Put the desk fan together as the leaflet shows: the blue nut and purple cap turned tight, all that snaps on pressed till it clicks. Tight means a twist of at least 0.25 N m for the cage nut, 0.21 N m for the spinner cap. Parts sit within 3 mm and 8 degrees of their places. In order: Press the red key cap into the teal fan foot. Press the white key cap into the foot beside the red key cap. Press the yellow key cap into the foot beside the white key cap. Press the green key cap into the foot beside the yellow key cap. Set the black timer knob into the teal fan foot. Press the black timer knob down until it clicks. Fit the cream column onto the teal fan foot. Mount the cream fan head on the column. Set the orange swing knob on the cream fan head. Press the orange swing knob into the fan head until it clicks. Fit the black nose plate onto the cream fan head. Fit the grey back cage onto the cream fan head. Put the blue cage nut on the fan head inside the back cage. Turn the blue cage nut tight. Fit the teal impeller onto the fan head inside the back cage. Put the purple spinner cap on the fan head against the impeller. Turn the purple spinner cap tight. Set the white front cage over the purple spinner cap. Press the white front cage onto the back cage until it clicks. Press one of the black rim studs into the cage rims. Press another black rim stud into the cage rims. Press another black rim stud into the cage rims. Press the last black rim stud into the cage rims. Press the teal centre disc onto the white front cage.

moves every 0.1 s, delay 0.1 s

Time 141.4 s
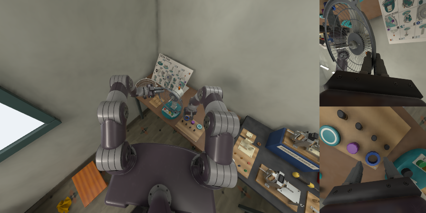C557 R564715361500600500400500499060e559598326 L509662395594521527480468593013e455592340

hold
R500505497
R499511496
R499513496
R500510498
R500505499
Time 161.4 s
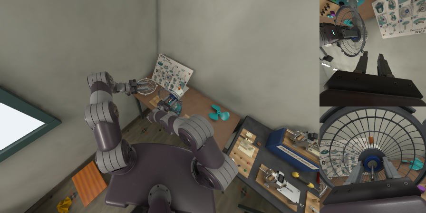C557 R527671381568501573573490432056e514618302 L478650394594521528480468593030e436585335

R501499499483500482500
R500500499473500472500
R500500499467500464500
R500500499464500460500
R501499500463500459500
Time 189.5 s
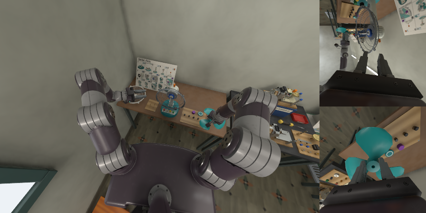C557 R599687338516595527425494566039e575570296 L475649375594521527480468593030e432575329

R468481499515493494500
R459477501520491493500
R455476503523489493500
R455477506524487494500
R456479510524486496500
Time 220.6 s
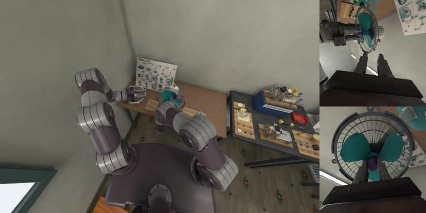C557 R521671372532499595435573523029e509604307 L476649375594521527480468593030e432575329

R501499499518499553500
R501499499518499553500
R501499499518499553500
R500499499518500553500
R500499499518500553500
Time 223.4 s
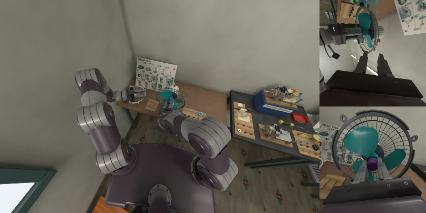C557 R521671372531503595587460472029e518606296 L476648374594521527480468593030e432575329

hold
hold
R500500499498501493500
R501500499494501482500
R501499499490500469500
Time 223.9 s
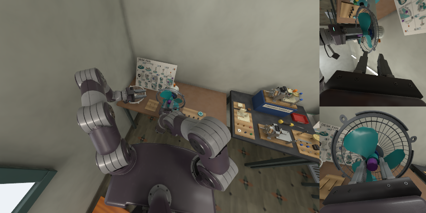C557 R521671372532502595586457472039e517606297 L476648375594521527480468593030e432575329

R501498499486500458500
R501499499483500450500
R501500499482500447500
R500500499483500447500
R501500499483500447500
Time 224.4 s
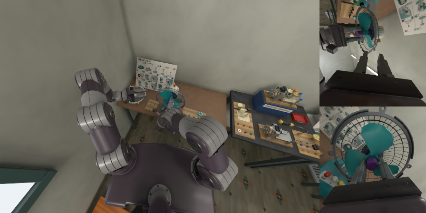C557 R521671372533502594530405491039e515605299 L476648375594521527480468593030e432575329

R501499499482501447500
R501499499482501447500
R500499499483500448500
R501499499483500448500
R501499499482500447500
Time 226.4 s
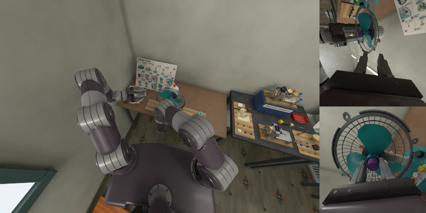C557 R521671372530500595551584484039e508603310 L476648375594521527480468593030e432575329

R501499499491500474500
hold
hold
R501499499501500500500
hold
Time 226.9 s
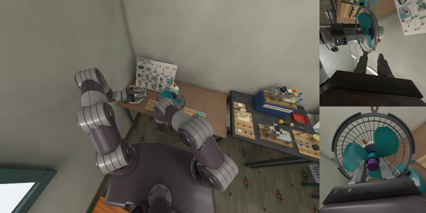C557 R521670372530501595579555474039e507602311 L476648375594521527480468593030e432575329

hold
R501499499500500500461
hold
hold
hold
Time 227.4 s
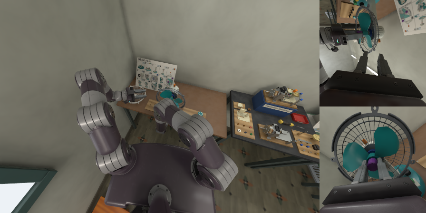C557 R521671372530501595579555474029e507602311 L476648375594521527480468593030e432575329

R501499498502500507500
R501499498506500518500
R501499498510500531500
R501499499514500543500
R501499498517500550500
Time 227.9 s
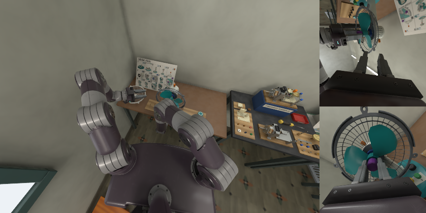C557 R521671372530500595564574479029e507602310 L476648374594521527480468593030e432575329

R501499499518500553500
R501499499518500553500
R501499499518499553500
R500499499518499553500
R500498499518499553500
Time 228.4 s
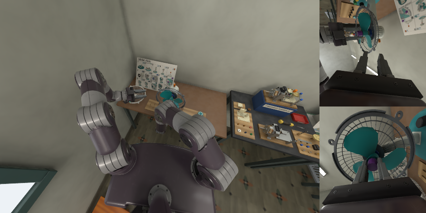C557 R521671372531499595477597509029e509604309 L476648375594521527480468593030e432575329

R500498499518499553500
R500498499518499553500
R500498499518500553500
R501498498519500553500
R501498498519499553500
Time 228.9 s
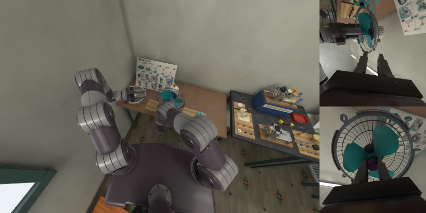C557 R521671372533499594410531531029e510604306 L476648374594521527480468593030e432575329

R501498498519499553500
R501498498518500553500
R501498498518500552500
R501498498519500552500
R501498498519500553500
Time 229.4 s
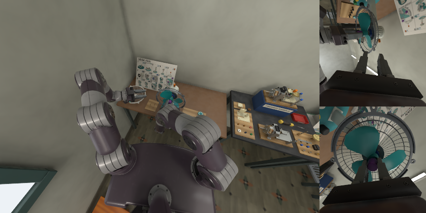C557 R521671372533500594428436526029e512605303 L476648374594521527480468593030e432575328

R501498499518500553500
R501498499518500553500e507502492 Le500501502
R501498498519500553500
R501498498519500553500
R501498499518500552500
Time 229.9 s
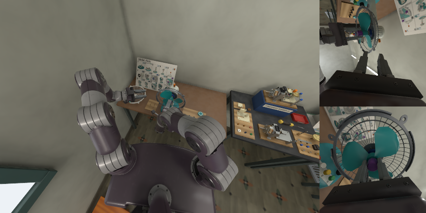C557 R521671372533502594513401497029e515605300 L476649374594521527480468593030e432575329

R501498499518500552500
R501498499517501548500
R501498499514501539500
R501498498510500525500
R502499498505500511500
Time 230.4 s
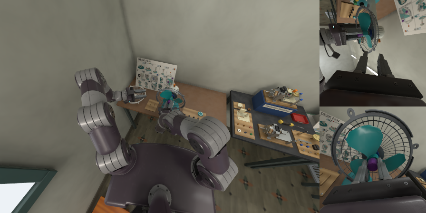C557 R521671372532503595583450474029e517605297 L476649375594521527480468593030e432575329

hold
hold
R501499498501501500510
hold
hold
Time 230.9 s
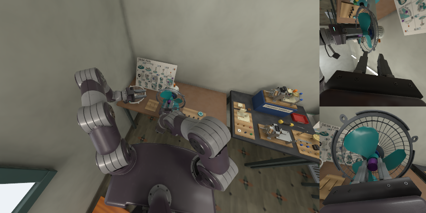C557 R521671372531502595587460472037e518606297 L476649375594521527480468593030e432575329

hold
R501499499499500498500
R501499499496500488500
R501499499492500476500
R501499499488500463500
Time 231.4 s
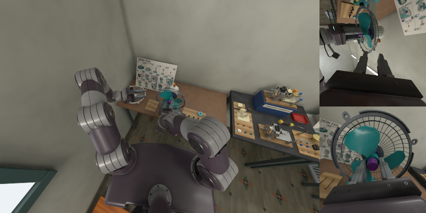C557 R521671372532502595582449473039e517606297 L476649375594521527480468593030e432575329

R501499499484500453500
R501499499483501448500
R500499499483501447500
R500499499482500447500
R501499499482500447500
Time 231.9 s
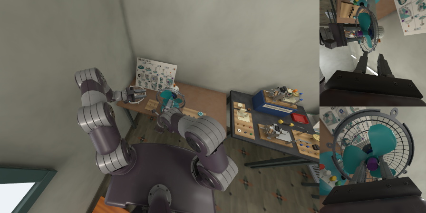C557 R521671372534501594512401497039e515605300 L476649375594521527480468593030e432575329

R502500499482500447500
R501499499483500448500
R501499499483500448500
R501499499483501447500
R501499499482501447500
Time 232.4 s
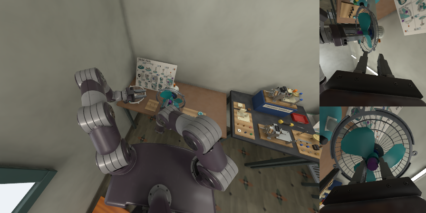C557 R521671372533499594427436525039e512605303 L476649375594521527480468593030e432575329

R501499499482501447500
R501499499482500447500
R501499499483500447500
R501499499483500447500
R501499499483501447500
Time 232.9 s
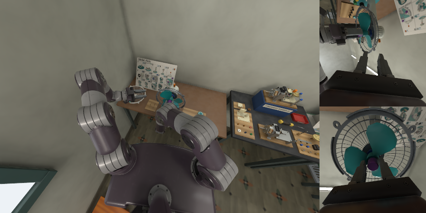C557 R521671372532498595410532531039e510605306 L476649375594521527480468593030e432575329

R501499499482501448500
R500499498482501448500
R500499498483500447500
R501499499483500447500
R501499500483501447500
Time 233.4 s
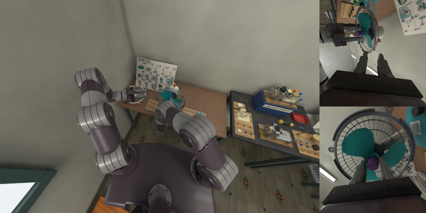C557 R521671372530499595478597508039e509604308 L476649375594521527480468593030e432575329

R501499499483501447500
R501499498482500447500
R501499499483500449500
R500499499486500457500
R500499499490500467500
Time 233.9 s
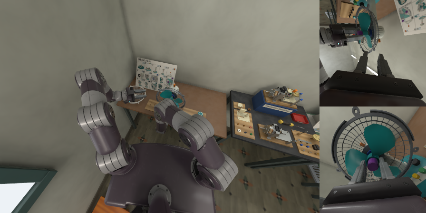C557 R521671372530501595565574479039e508603310 L476649375594521527480468593030e432575329

R501499499494500482500
R501499499498500494500
R501499499
hold
hold
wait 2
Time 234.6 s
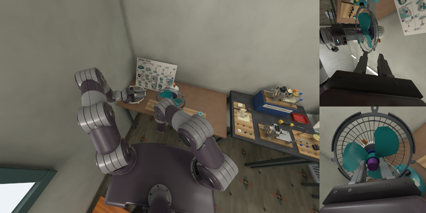C557 R521671372530501595579555474039e507602311 L476649375594521527480468593030e432575329

R500500499
hold
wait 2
R501499499500500500461
hold
hold
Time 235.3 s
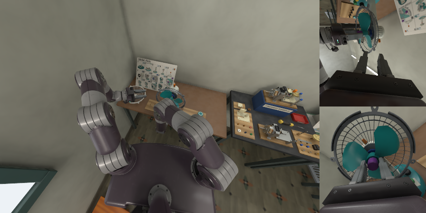C557 R521671372530501595579555474029e507603311 L476649375594521527480468593030e432575329

hold
R501498499502500506500
R501498499506500517500
R501498499510500531500
R501499499514500543500
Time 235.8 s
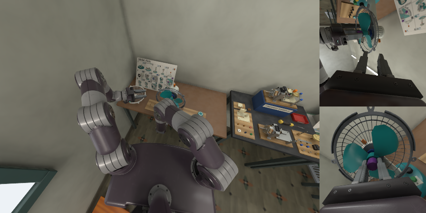C557 R521671372530501595573564476029e507603311 L476649374594521527480468593030e432575329

R501499499517500549500
R501499499517500552500
R501499499517500552500
R501499499518500552500
R501499499518500552500
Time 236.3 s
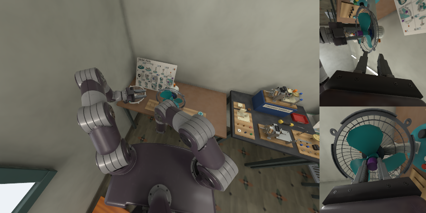C557 R521671372531499595497600502029e508604309 L476649375594521527480468593030e432575329

R501499499518499553500
R501499499518499553500
R501499499518499552500
R501499499518500552500
R501499499518499552500
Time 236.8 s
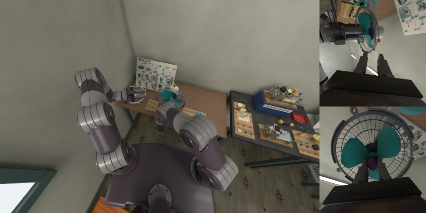C557 R521671372532498595419552528029e509605307 L476649375594521527480468593030e432575329

R501500499518499552500
R501499499518499552500
R501499500517499552500
R501499500518499552500
R500499500518500552500
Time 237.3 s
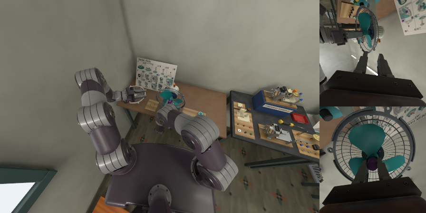C557 R521671372534499594415457530029e511605305 L476649375594521527480468593030e432575329

R500499500518500552500
R500499500518499553500
R501499499519499553500
R501499499518499552500
R501498499518499552500
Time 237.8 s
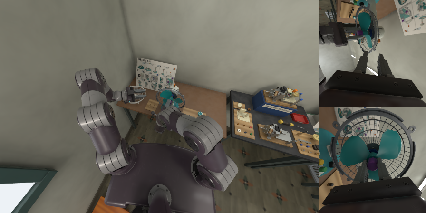C557 R521671373534501594489401505029e513605302 L476649375594521527480468593030e432575329

R500498500517500548500
R501499499514500540500e506503493 Le500500501
R501499499509500527500
hold
R501500499501500505500
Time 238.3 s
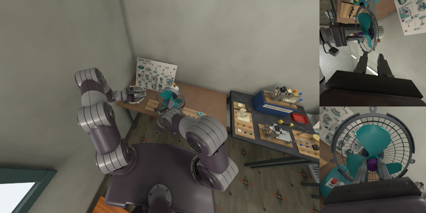C557 R521671373532501595557420481029e516606299 L476649375594521527480468593030e432575329

hold
hold
R501500499500500502511 L501499499500500500492
hold
R501499499
hold
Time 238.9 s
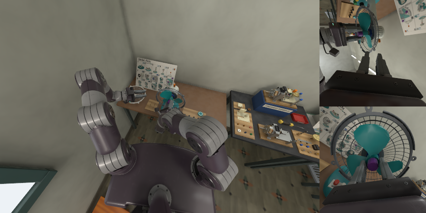C557 R521671373533502595560422481040e516606299 L476649375594521527480468593022e432575329

R500499497 L500500499
R497499489 L498506500503497503500
R496497479 L496514502507494506500
R503489472500498498500 L492524503511491509500
R514480471499496496500e506475490 L488533504513488511500e497507499
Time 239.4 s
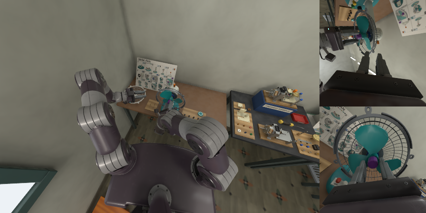C557 R520671368532502595560423481040e515605296 L474652375592523532478463590022e432576329

R528471480499496498500e515465496 L486538506515485514500e497520497
R539466490499499501500 L484541507515483515500
R546465497500501502500 L483544507514483515500
R547464499500502502500 L481544506513482516500
R546465500501502500500 L480543506513482517500
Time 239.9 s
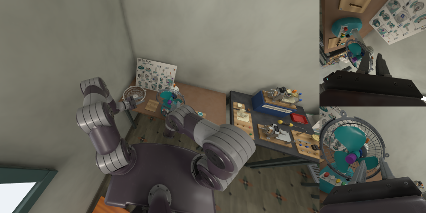C557 R534658360528504596560422486040e524588294 L467673379574530560469436570022e430589329

R544465500502502498500 L480543505513482517500
R539470500502503499500 L481543505513483517500
R532475500502503501500 L481542506513484518500
R523482501 L482540507513485519500
R515489500502502501500e507491508 L483538507512485520500
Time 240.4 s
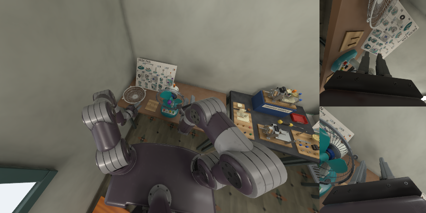C557 R554642360531503595560422483040e540574291 L457695383544529585474413543022e432610330

R508495500 L484534509511486520500
R503498500e499500507 L486530512510487519500e521542502
L490523515509488515500
L494514516507490511500
R501498498 L497506515504493507500
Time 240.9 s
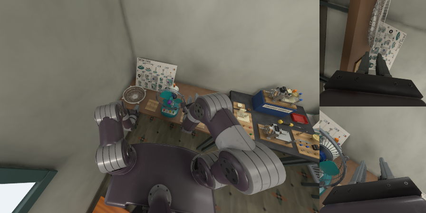C557 R558639361532502595561423481040e542571293 L449712389515520597497402521022e441631330

L500503513
L501501508
hold
hold
hold
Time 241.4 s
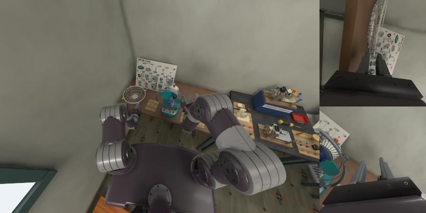C557 R558639361533502595561423480040e542571293 L449714395508518598501402518022e445636330

hold
L500499508
L500500516
L500500517
L501500513
L501500507
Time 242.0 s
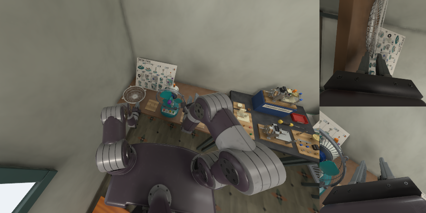C557 R558639361533502595561423480040e542571293 L449714400508517598501402517022e446637331

hold
hold
hold
L500499500500500500478
hold
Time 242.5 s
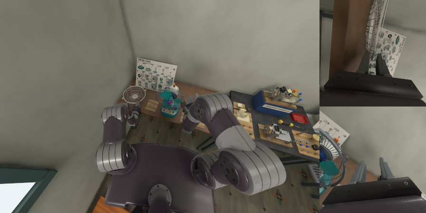C557 R558639361533502595561423480040e542571293 L449715402508518598501402518021e446637332

hold
hold
L500494498
L500482498
L500471498
